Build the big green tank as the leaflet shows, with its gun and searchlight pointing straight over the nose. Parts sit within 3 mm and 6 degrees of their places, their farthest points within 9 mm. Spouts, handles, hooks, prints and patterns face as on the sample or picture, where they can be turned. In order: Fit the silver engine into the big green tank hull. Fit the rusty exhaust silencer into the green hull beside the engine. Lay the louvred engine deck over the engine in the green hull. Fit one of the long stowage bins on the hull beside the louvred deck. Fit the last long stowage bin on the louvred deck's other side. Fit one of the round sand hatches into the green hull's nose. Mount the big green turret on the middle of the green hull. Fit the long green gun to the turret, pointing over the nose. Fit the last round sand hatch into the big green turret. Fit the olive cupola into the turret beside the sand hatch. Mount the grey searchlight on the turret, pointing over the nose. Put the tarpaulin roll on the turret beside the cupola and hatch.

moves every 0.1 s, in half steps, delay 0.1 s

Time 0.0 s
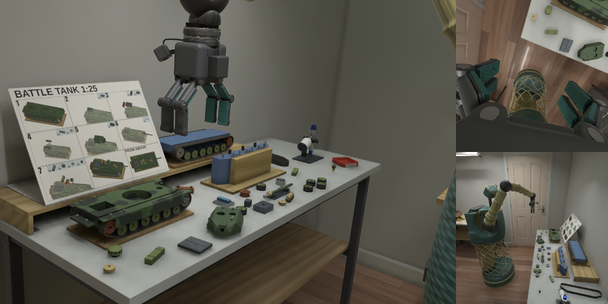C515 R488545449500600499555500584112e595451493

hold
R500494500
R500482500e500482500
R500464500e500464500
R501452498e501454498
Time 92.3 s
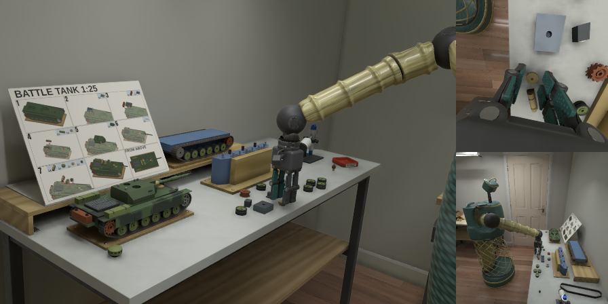C515 R549621575500600500434500575036e654504574

R498502499
hold
hold
R500498500
R500498500500500500482
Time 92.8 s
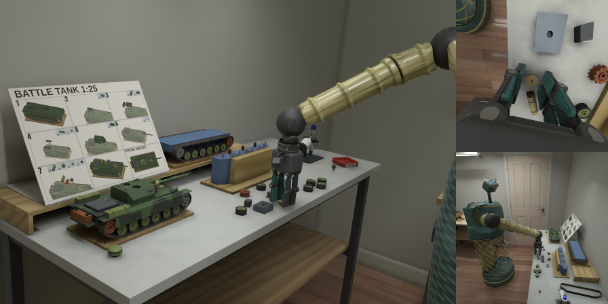C515 R549622575500600500434500575036e654504574

R500498500
hold
hold
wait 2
R500486500e506500499
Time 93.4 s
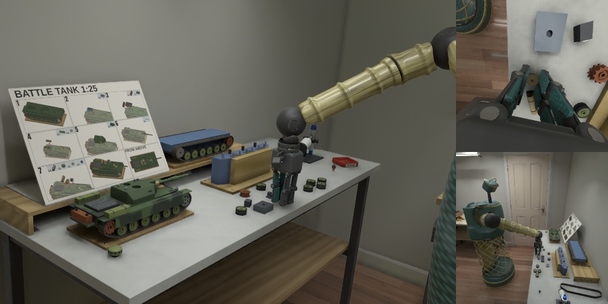C515 R549622575500600500434500575021e654504574

R497472497e510496498
R486452491e499486494
R469440485e484474492
R439446471e446466490
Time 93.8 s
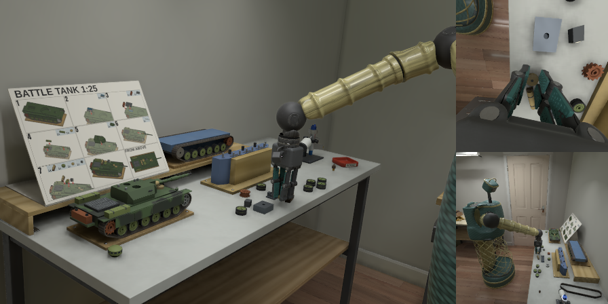C515 R547615574500600500434500575021e654501573

R414460460e416466488
R403470457e403470486
R402474456e403476483
R403474454e406480480
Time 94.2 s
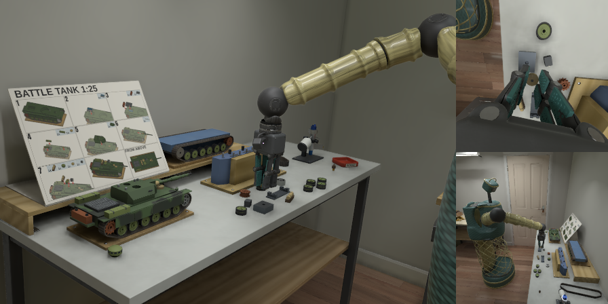C515 R528606566501600500434500575021e634494570

R403474454e410484478
R403472454e409486475
R403474454e412488472
R403474454e412492469
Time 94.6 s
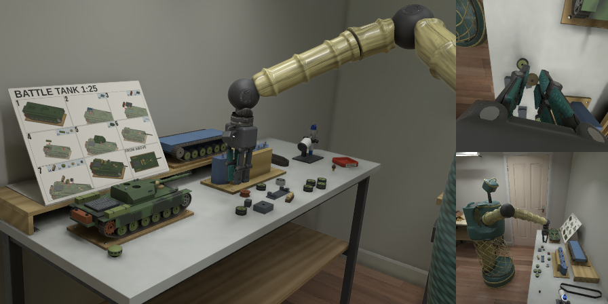C515 R508601556501600500434501575021e614491564

R403474454e413496468
R402472456502502501500e414496463
R402476456e414500460
R402478456e415504459
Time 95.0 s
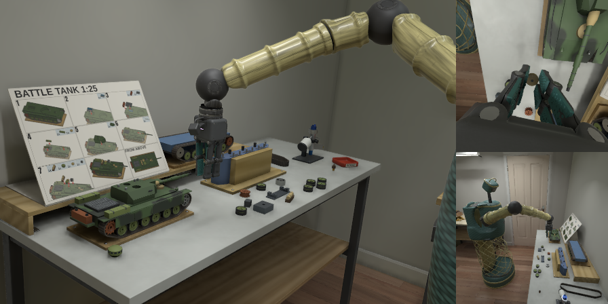C515 R486595547501600500434500575021e594490556

R403478454e417506456
R402480456e417510453
R400480455e417516450
R400484455
